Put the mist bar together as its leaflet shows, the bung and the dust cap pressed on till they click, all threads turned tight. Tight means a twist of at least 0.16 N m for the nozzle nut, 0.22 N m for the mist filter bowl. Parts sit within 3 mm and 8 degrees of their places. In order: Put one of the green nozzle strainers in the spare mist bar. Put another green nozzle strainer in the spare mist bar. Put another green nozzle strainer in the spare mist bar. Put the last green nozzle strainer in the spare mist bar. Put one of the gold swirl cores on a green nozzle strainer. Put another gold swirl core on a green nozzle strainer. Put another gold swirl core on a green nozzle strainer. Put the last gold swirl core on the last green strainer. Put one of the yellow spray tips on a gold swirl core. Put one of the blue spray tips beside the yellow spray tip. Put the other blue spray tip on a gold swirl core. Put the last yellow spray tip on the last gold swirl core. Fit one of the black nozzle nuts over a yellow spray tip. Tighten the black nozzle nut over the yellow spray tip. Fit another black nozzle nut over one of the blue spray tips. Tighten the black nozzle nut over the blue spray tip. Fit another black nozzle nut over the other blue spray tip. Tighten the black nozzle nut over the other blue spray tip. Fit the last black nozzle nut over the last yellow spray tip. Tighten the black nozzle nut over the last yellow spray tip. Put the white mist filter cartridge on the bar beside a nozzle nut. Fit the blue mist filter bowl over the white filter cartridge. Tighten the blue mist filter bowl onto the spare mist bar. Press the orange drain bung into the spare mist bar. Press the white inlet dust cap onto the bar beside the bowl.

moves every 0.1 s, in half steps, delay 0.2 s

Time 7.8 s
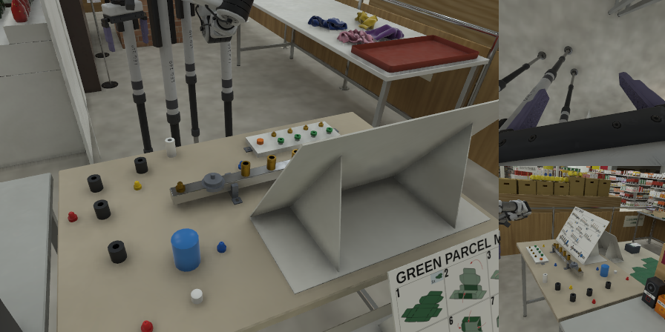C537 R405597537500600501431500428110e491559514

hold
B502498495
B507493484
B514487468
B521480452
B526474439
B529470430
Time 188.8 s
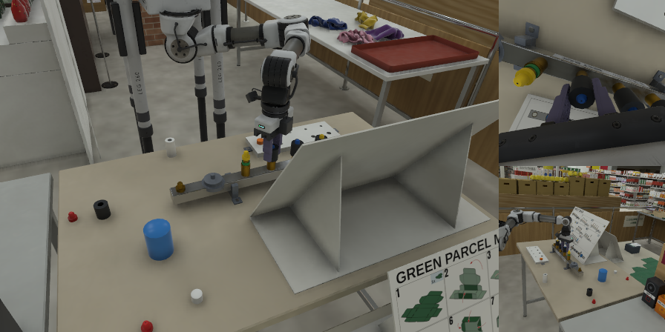C537 R516638443500600499580501560033e535583532

R500500500501620498500
R500500500501620498500
R500500500501618498500e501514496
R500500500501618498500
R500500500501620498500
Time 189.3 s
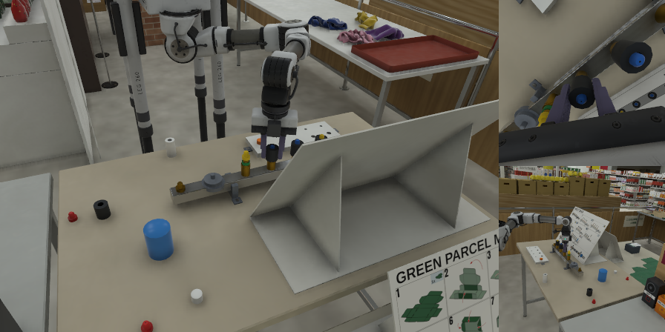C537 R516638443499600500596501473033e536587532

R500500500500620497500
R500500500500618497500
R500500500501618498500
R500500500501620498500e501516498
R500500500500620500500
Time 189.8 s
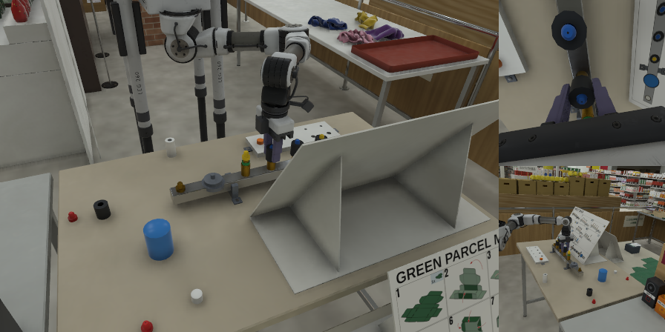C537 R516638443500600500527500404033e536589531

R498500499500618500500
R498500499501618498500
R498500499501620498500
R500500500500620500500
R500500500501618498500
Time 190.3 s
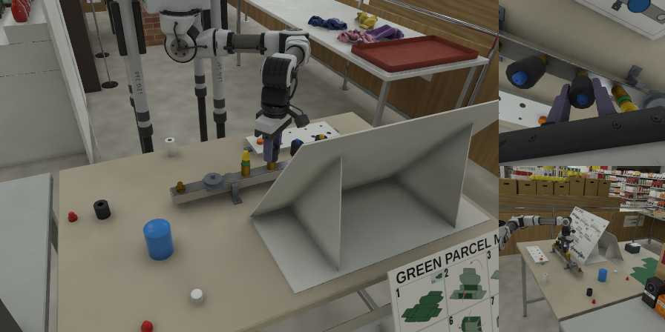C537 R516638443500600500424500435033e536592531

R500500500501610498511
R498500499500572500500
R498500499500522500500
R500500500500460500500e500504500
R502500501501414498500
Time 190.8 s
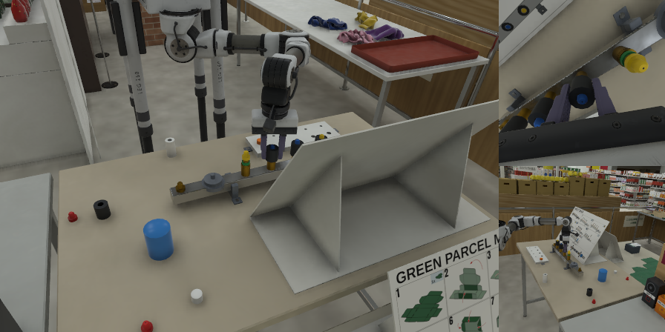C537 R516638443499600500400499501044e536593531

R502500501498388499500
R500500500498382499500
R500500500500380500500
R500500500500382500500
R500500500499382502500
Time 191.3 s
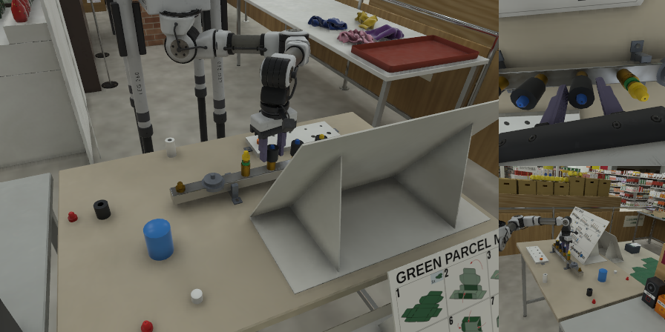C537 R516638443500600500428500430044e536591531

R500500500499382502500e500498500
R500500500499380502500
R500500500500380500500
R500500500500382500500
R500500500498382499500
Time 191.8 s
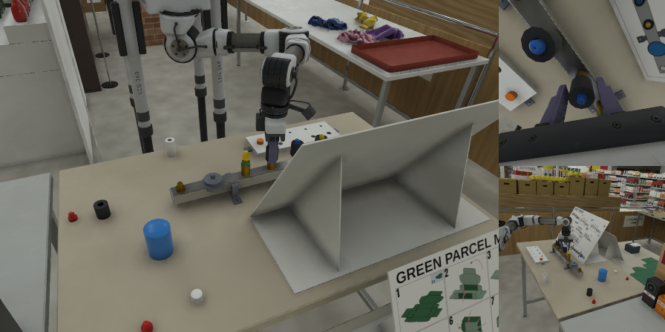C537 R516638443500600500523500403044e536589531

R500500500498382499500
R500500500500380500500
R500500500499382502500
R500500500499382502500e500496503
R500500500498382499500
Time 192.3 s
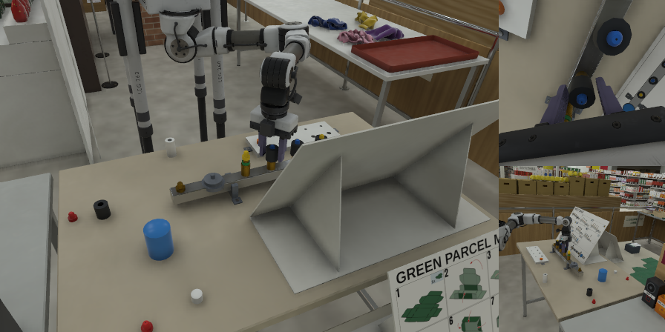C537 R516638443500600500595500469044e535586531

R500500500500380500500
R500500500500382500500
R500500500500382500500
R500500500498382499500
R500500500498380499500
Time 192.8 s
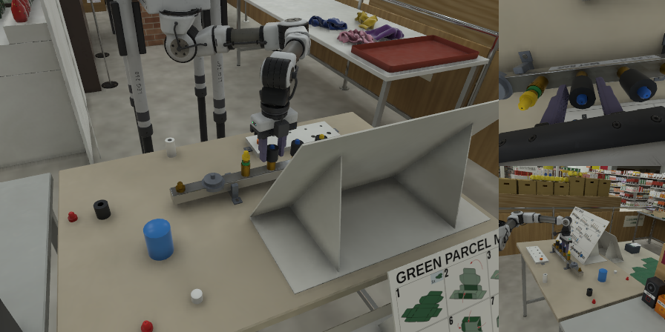C537 R516638443500600500576500565044e535583532

R500500500499380502500
R500498500499382502500
R500500500500382500500
R500500500500382500500e496484499
R500500500500382500500
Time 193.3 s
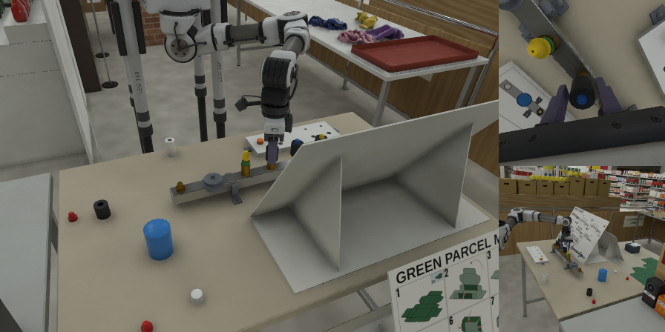C537 R516638443500600500483500599044e534578532

R500500500500388500500
R500500500500426500500
hold
R500500500
R500500500500500500480
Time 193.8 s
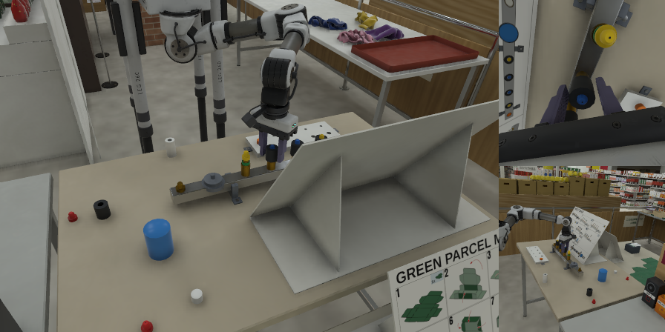C537 R516638443500600500415500553044e533574532

hold
hold
hold
hold
hold
hold
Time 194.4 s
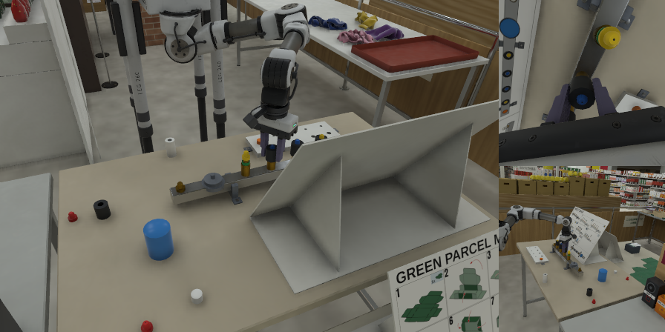C537 R516638443500600500415500553033e533574532

hold
R500500500500546500500
R500500500500592500500
R500500500500618500500e507528501
R500500500500618500500
R500500500500618500500
R500500500500618500500
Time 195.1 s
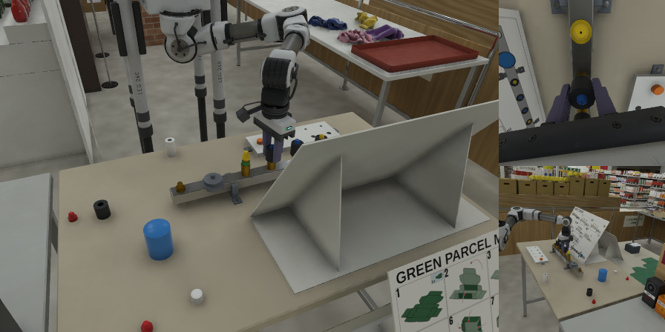C537 R516638443500600500460500592033e534579532

R500500500500620500500
R500500500501620498500
R500500500501618498500
R500500500501618498500e503520497
R500500500501620498500
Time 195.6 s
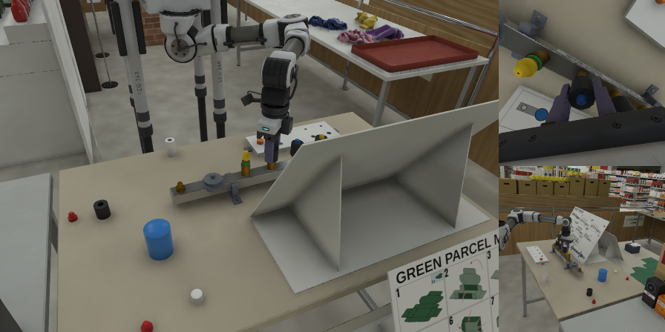C537 R516638443500600500558501581033e535583532

R500500500501620498500
R500500500501620498500
R498500499501618498500
R498500499501618498500
R498500499501620498500
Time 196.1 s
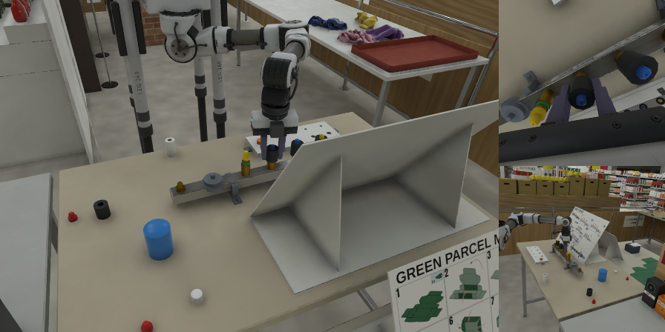C537 R516638443499600500598501482033e536587532

R498500499501620498500e501516498
R498500499501620498500
R498500499501618498500
R498500499500618500500
R498500499500620500500
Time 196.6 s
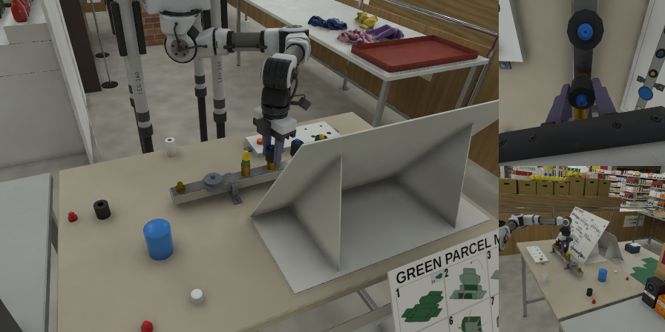C537 R516639443499600500545500411033e536590531

R498500499500620500500
R498500499500620500500
R498500499500618500500
R498500499500620500500e500512494
R498500499500620500500
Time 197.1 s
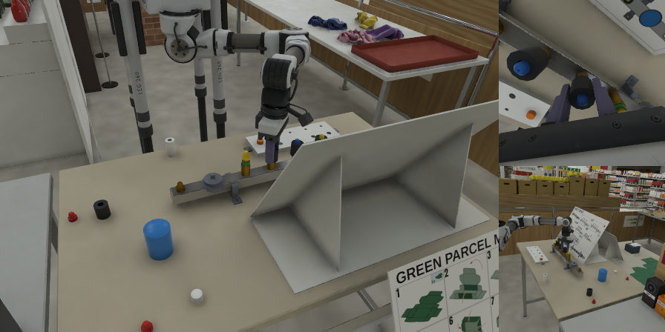C537 R516639443500600500438500421033e536591531

R498500499500620500500
R498500499501610498510
R500498500500572500500
R500498500500522500500
R500498500498466499500
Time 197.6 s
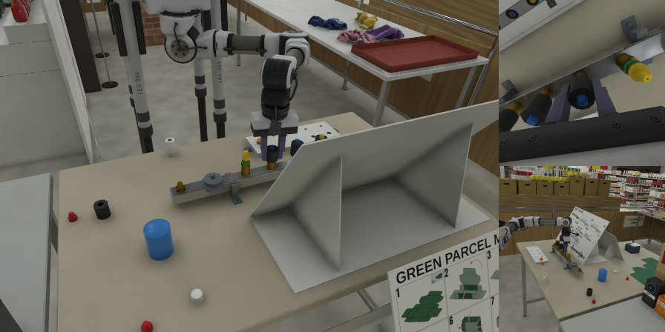C537 R516639443500600500400500498033e536593531

R500500500498426499500
R500502500500406500500
R500502500500400500500
R500500500500400500500e500498500
R500498500500400500500
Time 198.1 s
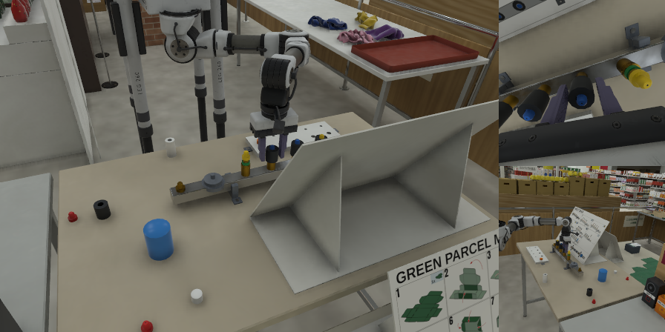C537 R516639443500600500411500455043e536592531

R500498500499400502500
R500500500500398500500
R502500501500398500500
R500500500500400500500
R500500500499400502500
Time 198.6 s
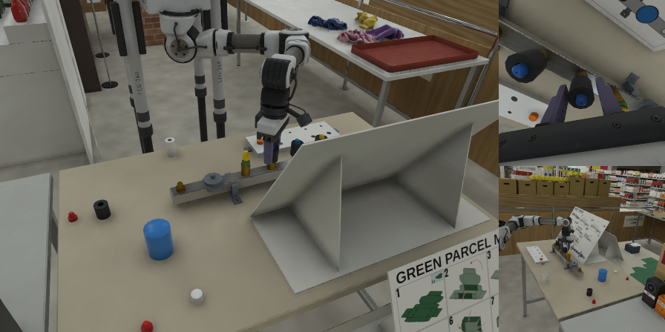C537 R516639443500600500477500403043e536590531

R500500500497406500500e500498503
R500500500498438499500
R500500500500474500500
hold
R500500500500500500481
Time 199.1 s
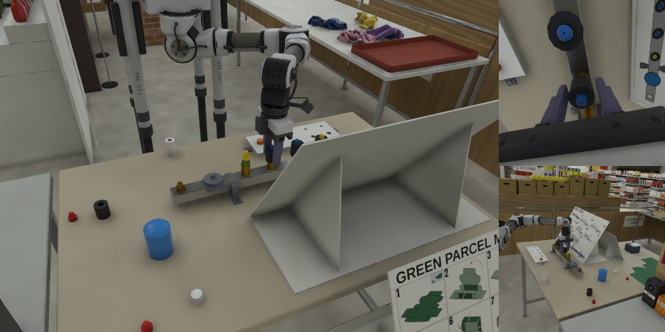C537 R516639443500600500546500411043e536589531

hold
hold
hold
hold
hold
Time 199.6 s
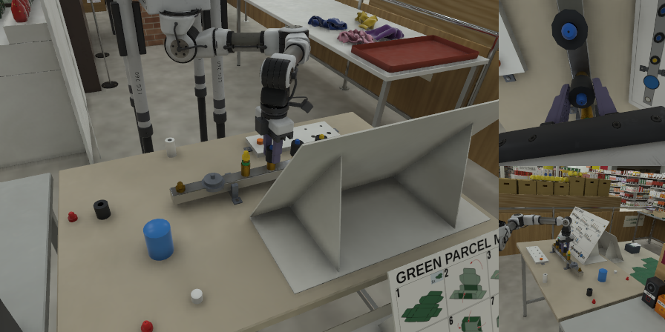C537 R516639443500600500547500411033e536589531

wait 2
R500502500500538500500
R500502500500574500500
R500502500500594500500
R500502500500594500500
R500502500500594500500
